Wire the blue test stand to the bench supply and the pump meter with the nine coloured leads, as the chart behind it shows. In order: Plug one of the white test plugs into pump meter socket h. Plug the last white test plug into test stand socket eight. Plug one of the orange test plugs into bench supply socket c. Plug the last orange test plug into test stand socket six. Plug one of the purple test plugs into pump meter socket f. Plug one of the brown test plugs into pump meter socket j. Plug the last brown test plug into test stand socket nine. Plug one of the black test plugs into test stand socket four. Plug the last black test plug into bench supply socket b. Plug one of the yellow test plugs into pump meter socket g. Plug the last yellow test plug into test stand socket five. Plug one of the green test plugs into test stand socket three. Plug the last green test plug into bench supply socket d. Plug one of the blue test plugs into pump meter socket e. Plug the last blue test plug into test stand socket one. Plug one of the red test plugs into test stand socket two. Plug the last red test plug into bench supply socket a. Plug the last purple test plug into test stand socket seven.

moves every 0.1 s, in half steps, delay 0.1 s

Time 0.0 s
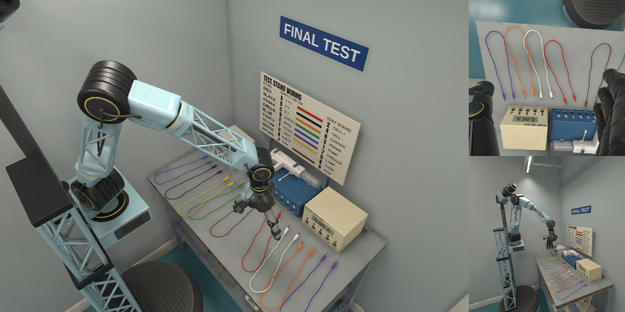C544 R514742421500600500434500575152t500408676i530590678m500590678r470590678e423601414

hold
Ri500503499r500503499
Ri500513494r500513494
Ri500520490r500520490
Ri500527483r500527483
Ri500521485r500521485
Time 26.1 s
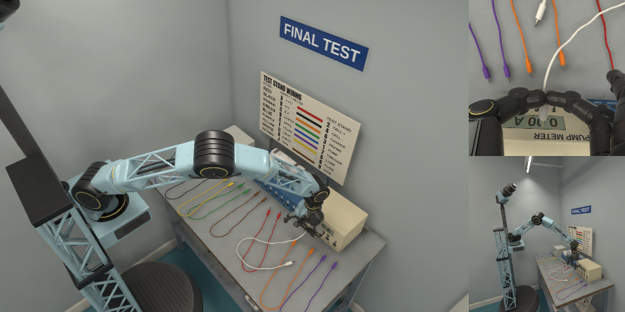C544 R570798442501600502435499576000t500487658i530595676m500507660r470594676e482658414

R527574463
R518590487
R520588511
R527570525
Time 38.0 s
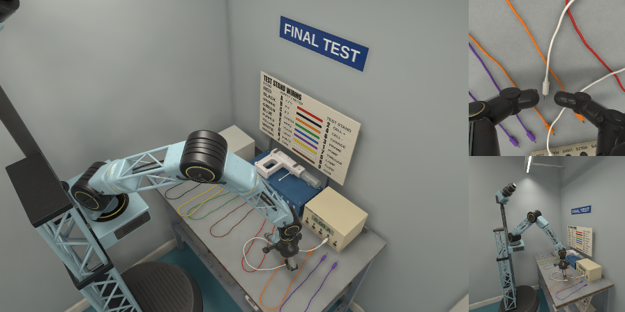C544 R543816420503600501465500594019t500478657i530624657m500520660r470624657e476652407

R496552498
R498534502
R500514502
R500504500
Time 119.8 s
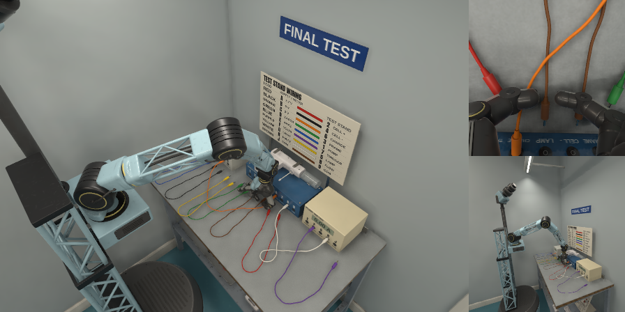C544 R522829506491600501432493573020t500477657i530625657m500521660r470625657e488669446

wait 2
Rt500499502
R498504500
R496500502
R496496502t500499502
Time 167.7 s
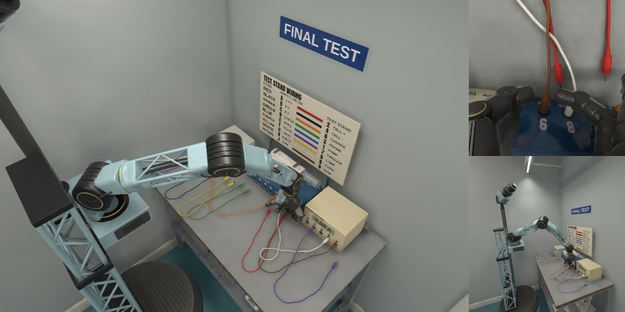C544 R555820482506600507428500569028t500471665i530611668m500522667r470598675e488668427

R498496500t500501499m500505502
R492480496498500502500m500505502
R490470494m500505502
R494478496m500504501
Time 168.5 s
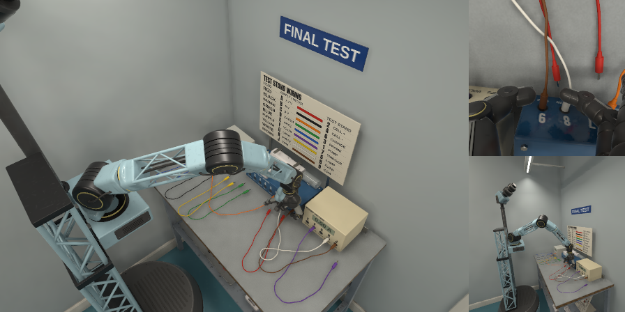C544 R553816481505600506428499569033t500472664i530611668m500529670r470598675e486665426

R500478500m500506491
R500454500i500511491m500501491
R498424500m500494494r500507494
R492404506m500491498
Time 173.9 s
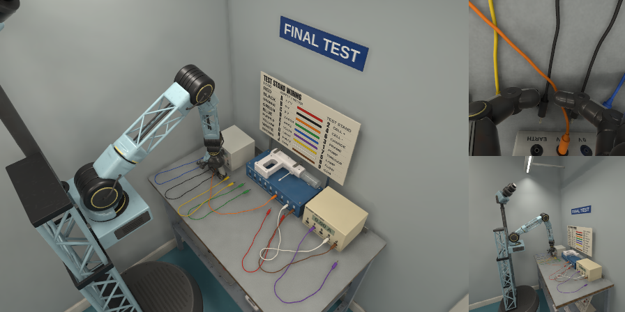C544 R462828558497600508432493573015t500480658i530624657m500518660r470625657e459654505

Rt500504500m500495500
Rm500495500
Rt500504500m500495500
Rt500504500m500495500
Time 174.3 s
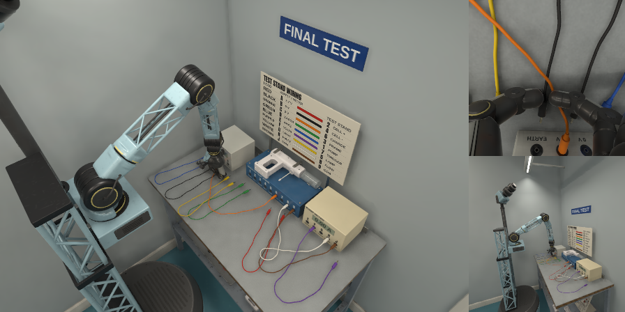C544 R463828558497600508432493573006t500483658i530624657m500512660r470625657e459654505

Rt500504500m500495500
Rt500505500m500495500
Rt500500499m500499499
Rt500504497i500499501m500493496r500497503
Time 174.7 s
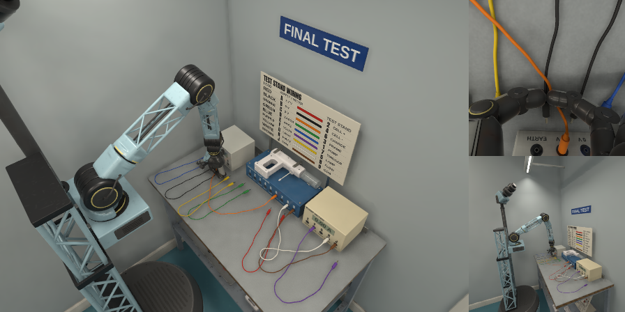C544 R462828558497600508432493573000t500487659i530624657m500509661r470625657e459654505

Rt500507495i500495504m500488493r500493506
Rt500508495i500492507m500486492r500493506
Ri500493506r500492506
R500496500i500492506r500492506
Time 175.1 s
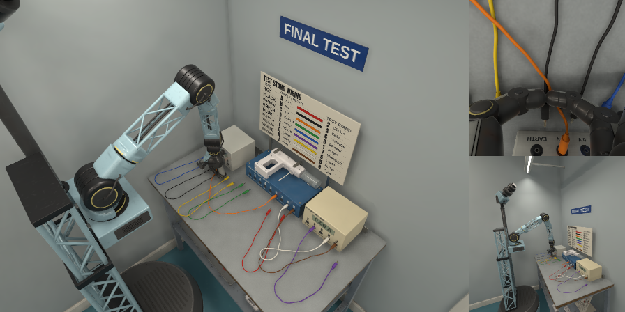C544 R462828558497600508432493573000t500487658i530619662m500508660r470619662e459654505

R500482500i500491506r500492506
R500462498i500493505r500492505
R502430492i500492505r500492505
R505408482i500492505r500492505
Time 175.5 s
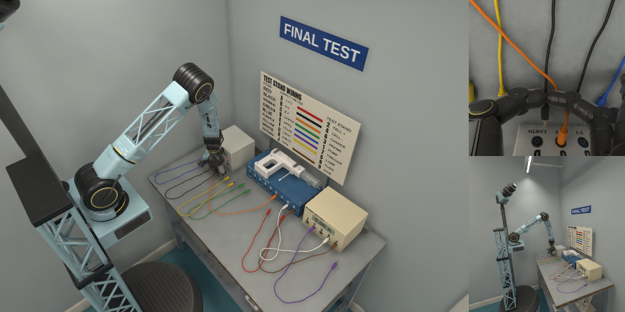C544 R462823558498600508432493573000t500487658i530610669m500508660r470608669e459651503

R513412458498500500500i500495503r500492505
R522432433i500496502r500493504
R529460409
R537482393498502500500i500497501
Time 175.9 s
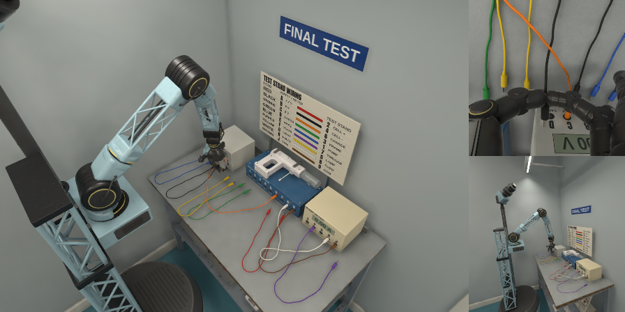C544 R466807548498600507432494573000t500487658i530602673m500508660r470600675e457638490

R541496389i500497502
R547500390i500496502r500499500
R551502390498502500500
R555500392i500499500r500498500
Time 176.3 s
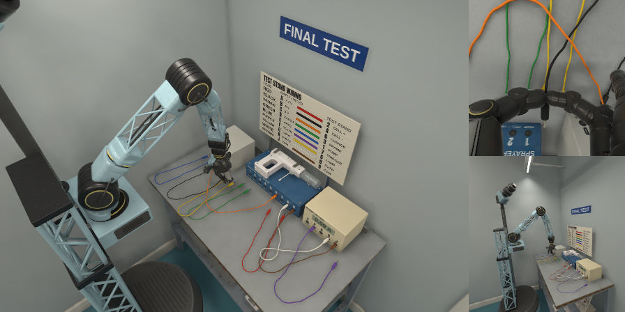C544 R475806525498600507432494573000t500487658i530598675m500508660r470598675e460633474

R555500396i500499500r500497501
R557500396496500500500
R559500396i500497501e519504413
R561498398498502498500e515504411
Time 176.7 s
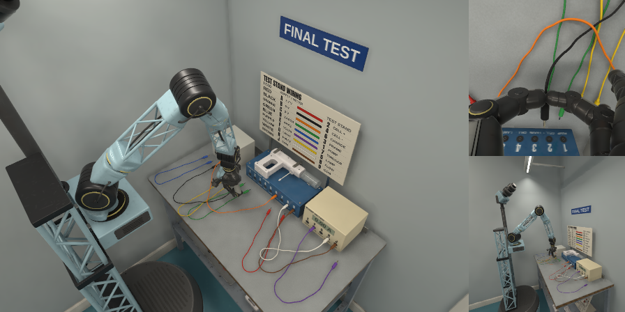C544 R486806504499600505433495574000t500487658i530596676m500508660r470595676e465632457

R559498398498502498500e513506412
R559500398
R557502406498502498500
R555500418
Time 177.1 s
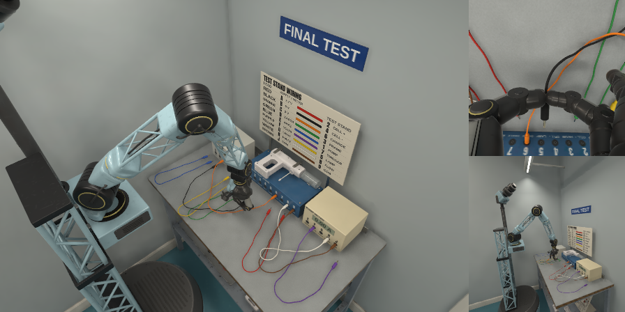C544 R499806483499600504433496574000t500487658i530594676m500508660r470595676e468633438

R551500452498502498500
R544500489
R531500539496502498500
R516500580
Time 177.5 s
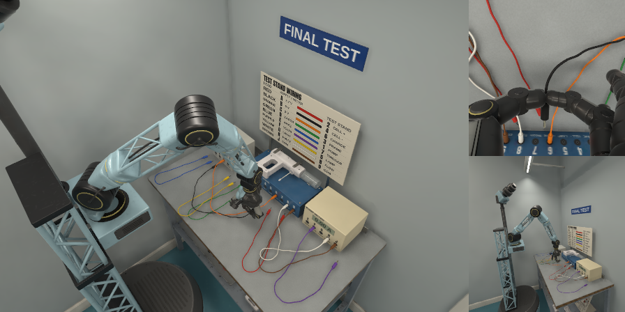C544 R509806475500600503434498575000t500487658i530594676m500508660r470595676e470636428

R505500608
R502502616498500498500
R501510612
R499520604498500498500
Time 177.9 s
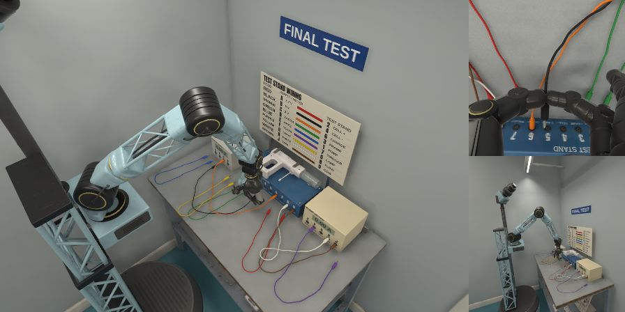C544 R510806496501600501434499576000t500487658i530594676m500508660r470595676e472639443

R500538576
R503552548
R515562532
R529560529
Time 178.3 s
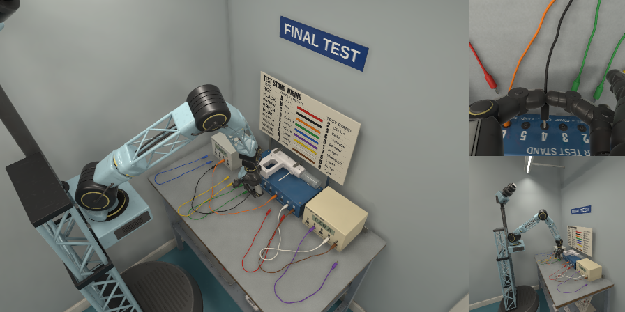C544 R511815511501600500435501576000t500487658i530594676m500508660r470595676e476646457

R529544525
R523524517
R512506510
hold
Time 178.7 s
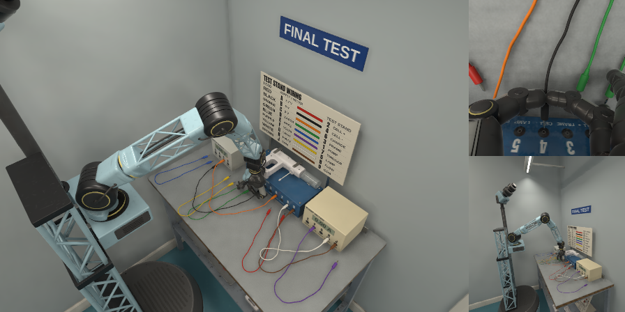C544 R516822515501600501435500576000t500487658i530594676m500508660r470595676e481656462

hold
hold
hold
R504500502t500507496m500489493
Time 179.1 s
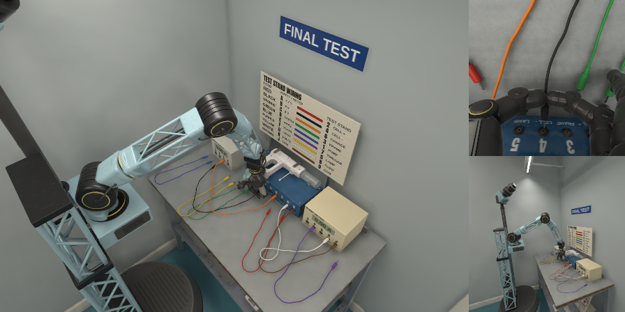C544 R516822516502600501435500576000t500487658i530594676m500508660r470595676e481656462

R508502506500502500500m500490494
R510502508t500506496
R508502508t500506497
R506502506m500491495
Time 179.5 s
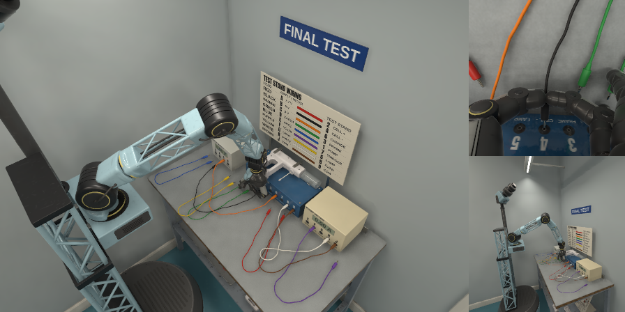C544 R518823517502600501435500576000t500487658i530594676m500508660r470595676e481657462

R506504506
R508506506502500500500
R508506506
R506504504t500505497
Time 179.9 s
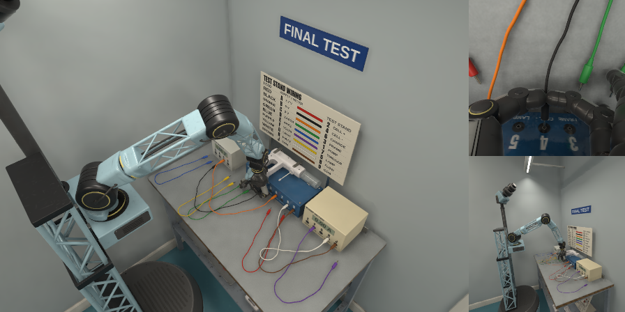C544 R519824518501600501435500576000t500487658i530594676m500508661r470595676e482659462

R504502504
R502496504
R502492504
R502488506
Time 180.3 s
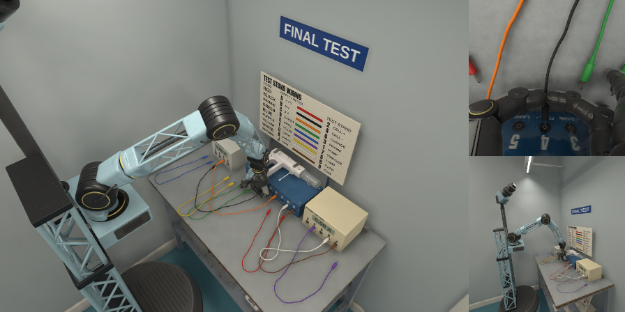C544 R520824518501600501435500576000t500487658i530594676m500508661r470595676e482660462

R504486506
R504486506
R504488504
R504492504
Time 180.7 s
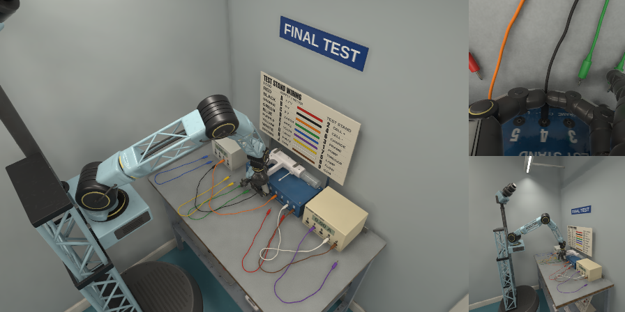C544 R520822519501600502435500576000t500487658i530594676m500508661r470595676e482658462

hold
hold
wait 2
R506498502502494496500
R510498504504490494500
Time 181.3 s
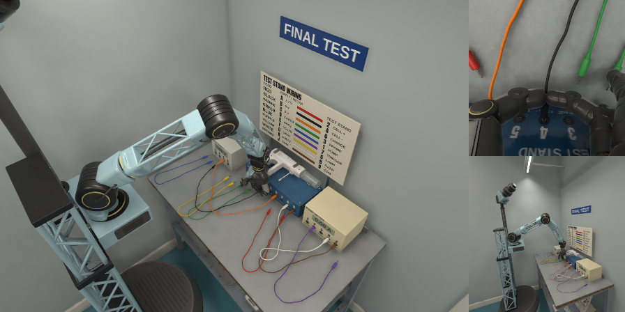C544 R520821519501600502435500576000t500487658i530594676m500508661r470595676e482658462

R510498506506490494500
R510496508508490494500
R512496510508490492500
R514496512506492494500
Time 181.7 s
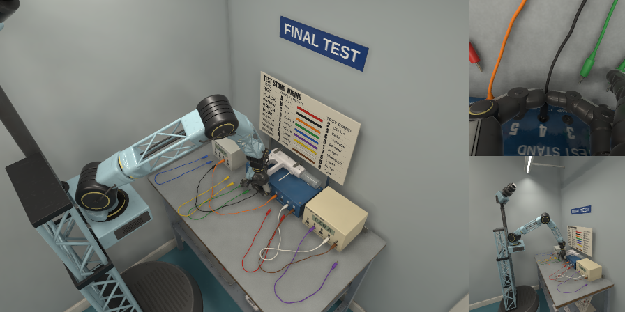C544 R521821520505600506430499571000t500487659i530594676m500508661r470595676e482658461

R514498514504496496500
R514500512502498498500
R512498510
R512498510
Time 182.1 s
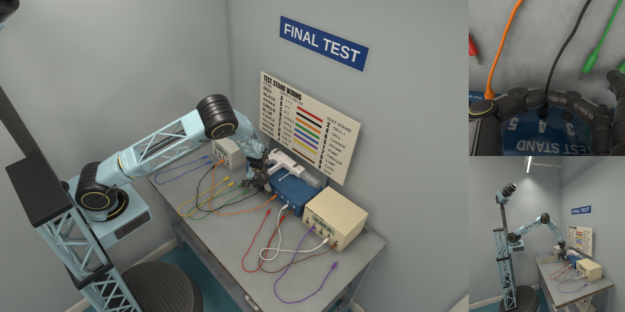C544 R522821521507599508428500569000t500487659i530594676m500508661r470595676e481657461

hold
R502500500500500500500
hold
hold
hold
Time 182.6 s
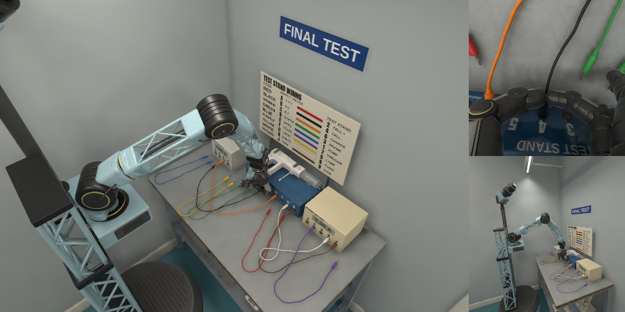C544 R522821521507600507428500569000t500487659i530594676m500508661r470595676e481657461

hold
hold
R500500500
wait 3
Rm500491495
Rt500502497i500508496m500496496r500508496
Rt500496499i500520489m500505499r500517491
Rt500491500i500520488m500511499r500522487
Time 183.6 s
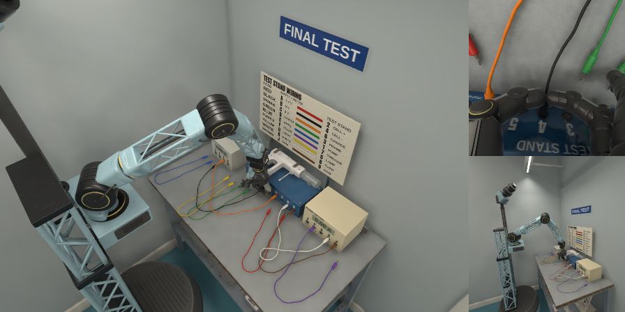C544 R522821521507600507428500569000t500486659i530596676m500508660r470596676e481657461

Rt500491501i500516489m500512501r500522485
Rt500494500i500514489
Rr500508493
Rm500501500
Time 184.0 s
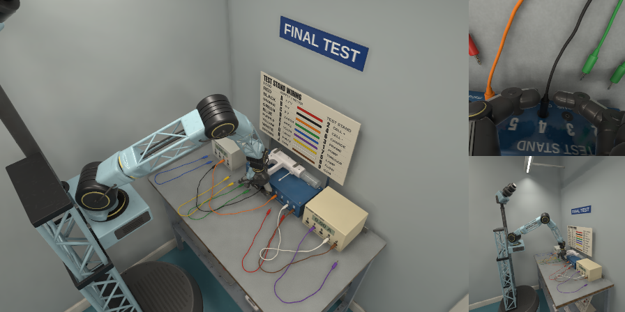C544 R522821521507600507428500569018t500478659i530619662m500520660r470622660e481657460

Rr500501499
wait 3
R500498500
R498488498
R496478494
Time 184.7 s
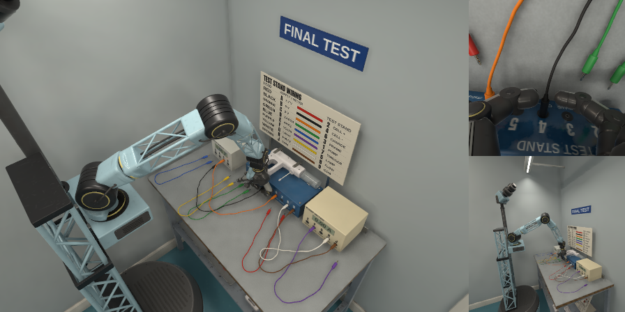C544 R522821521507600507428500569020t500477658i530624657m500520660r470625657e481657460

R496480494
hold
hold
hold
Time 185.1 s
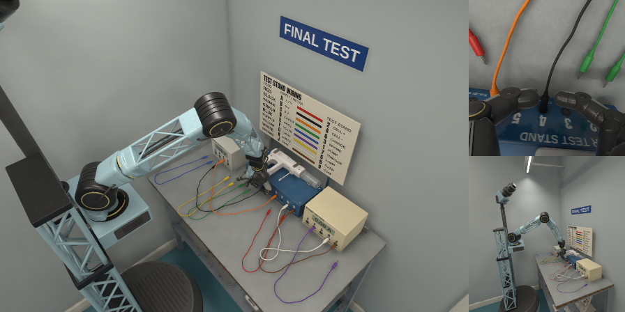C544 R522818520507599507428500569020t500477658i530624657m500520660r470625657e480654459

hold
hold
R502500502
hold
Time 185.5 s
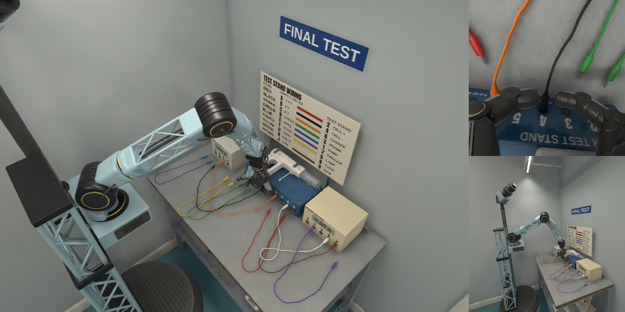C544 R522818520507600507428500569020t500477658i530624657m500520660r470625657e480654459

R500500502
hold
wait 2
R500482500
R500460500
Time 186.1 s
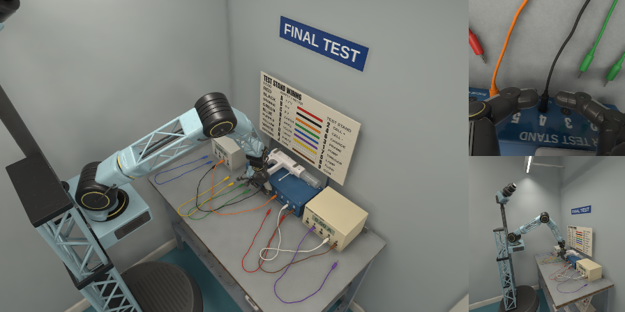C544 R522818520507600507428500569020t500477658i530624657m500520660r470625657e480655459

R496426502
R488406508
R471398521
R451410536500500502500
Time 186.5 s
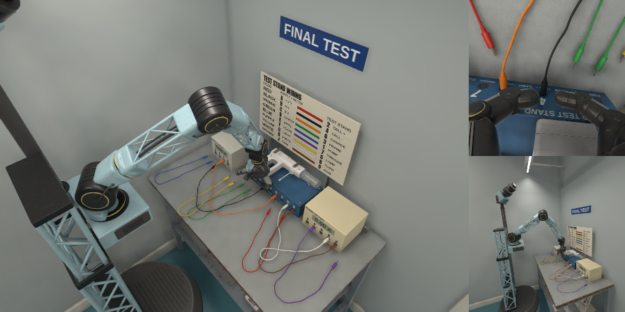C544 R521805521507599508428500569020t500477658i530624657m500520660r470625657e476646456

R430438552500500504500
R414464563500502504500
R406486569500502506500
R404496571
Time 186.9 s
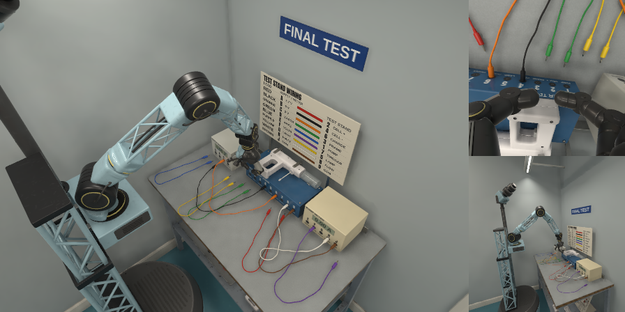C544 R508791530506600508428499570020t500477658i530624657m500520660r470625657e466634459

R404500569500502504500
R404500569498502504500e474492555
R404498569500502506500e476496553
R404502569500502506500e474496555
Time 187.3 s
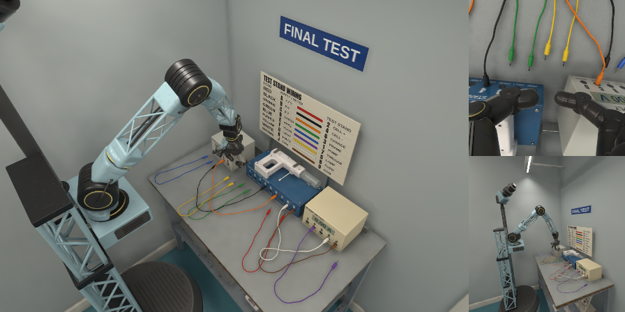C544 R488791544504600508430497571020t500477658i530624657m500520660r470625657e460631472

R404502569500502504500
R404504569500502504500
R410516567500502504500
R418530559500502504500
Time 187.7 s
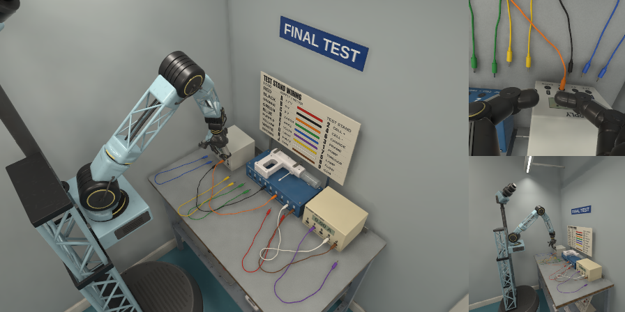C544 R468791559501600508431495572020t500477658i530624657m500520660r470625657e453630484

R439550544500500504500
R465560527
R486554510
R496536502
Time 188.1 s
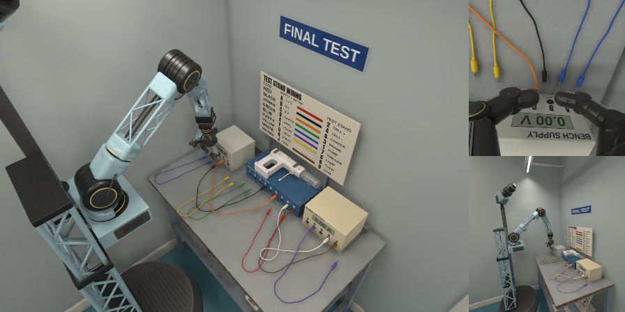C544 R455800568498600507431494573020t500477658i530624657m500520660r470625657e451636497

R500516498
R500506498
hold
hold
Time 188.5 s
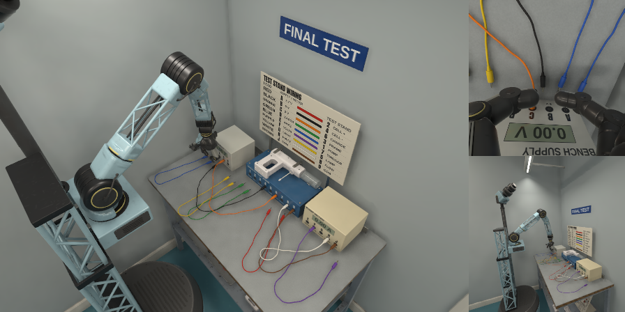C544 R454805568498600507431493572020t500477658i530624657m500520660r470625657e451639500

R500514500500496500500
R502532500500490498500
R502558500498482498500
R502574500496480496500
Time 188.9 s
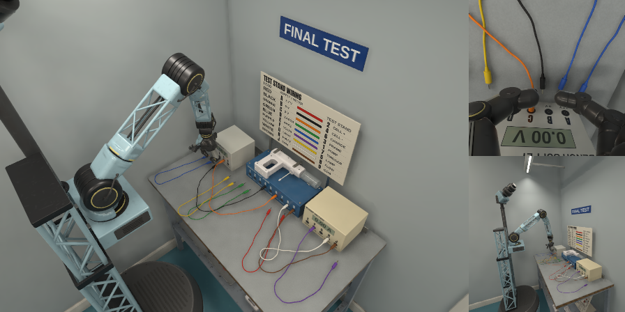C544 R454808568498600507429494570020t500477658i530624657m500520660r470625657e452641502

R500580498498484498500
R500572500500490498500
R500552500
R500532500
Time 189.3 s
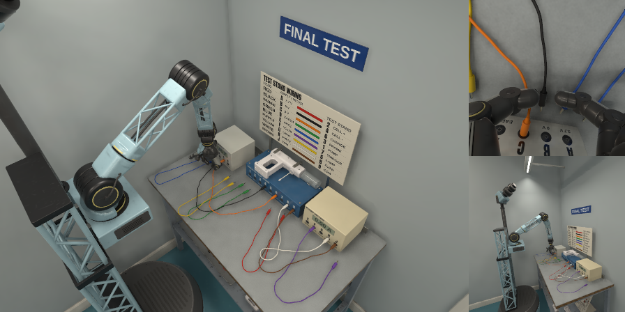C544 R455824568499600505421496562020t500477658i530624657m500520660r470625657e454653510

R500514500
hold
hold
hold
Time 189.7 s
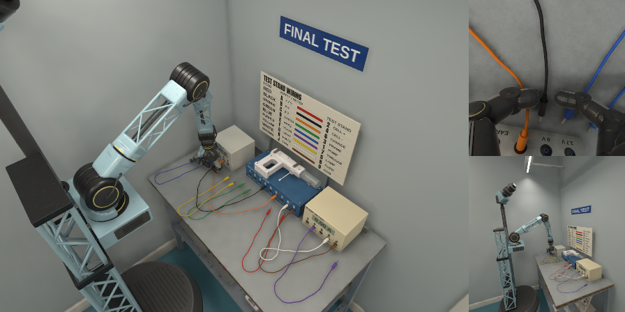C544 R455828568499600506421496562020t500477658i530624657m500520660r470625657e454655513

Rt500503500m500496500
Rt500505500m500495500
Rm500495500
Rt500504500m500495500
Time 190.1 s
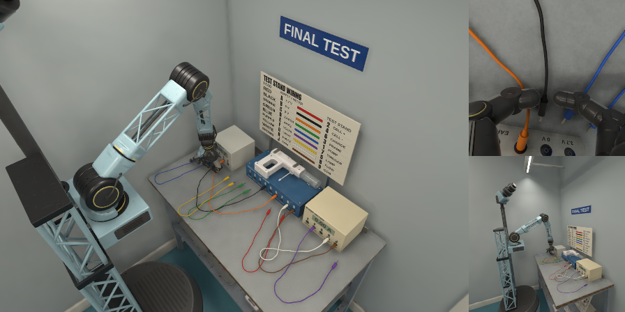C544 R455828568499600506421496561015t500480658i530624657m500518660r470625657e454655513

Rt500503500m500495500
Rt500503500m500495500
Rt500504500m500495500
Rt500504500m500495500
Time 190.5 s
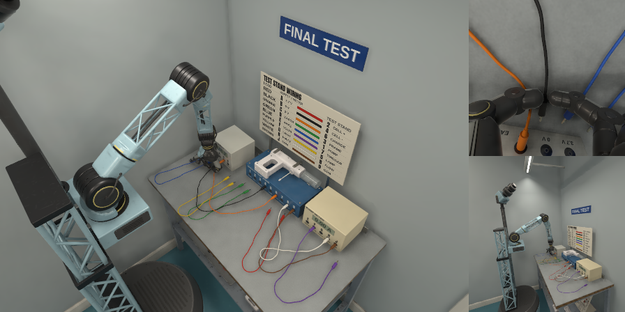C544 R455828568499600506421496561005t500483658i530624657m500512660r470625657e454655513

Rt500504500m500495500
Rt500501500m500498500
Rt500503498i500498502m500494496r500498501
Rt500506497i500493506m500490494r500494505
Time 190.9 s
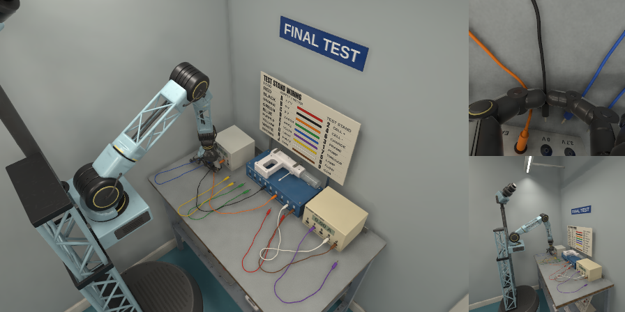C544 R455828568499600506421496562000t500486658i530624657m500508661r470625657e454655513

Rt500508495m500487491r500493506
Ri500492506m500487492r500492506
Ri500492506r500492506
R500492500i500492506r500492506
